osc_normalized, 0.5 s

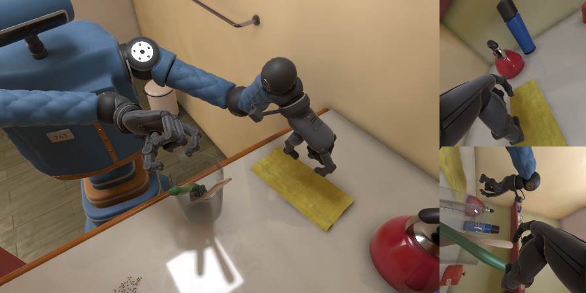R 558 225 208, 98 -6 -21, 15 88 45, 28, tips 17 16 108, 27 77 109, 6 44 75, -13 40 66. L 590 518 87, 2 1 -100, -87 -49 -2, 28, tips 17 -16 107, 27 -77 109, 6 -44 75, -13 -40 66. Camera 897 199 602, -64 22 -74, 38 92 -5

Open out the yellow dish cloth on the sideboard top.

[-0.405, -0.116, 0.253, 0.110, 0.284, -0.120, 0.41, 0.000, 0.000, 0.000, 0.000, 0.000, 0.000, 0.000, 0.000, 0.000, 0.000, 0.000, 0.000, 0.000, 0.000, 0.000, 0.000, 0.000, 0.000, 0.42, 0.000, 0.000, 0.000, 0.000, 0.000, 0.000, 0.000, 0.000, 0.000, 0.000, 0.000, 0.000]
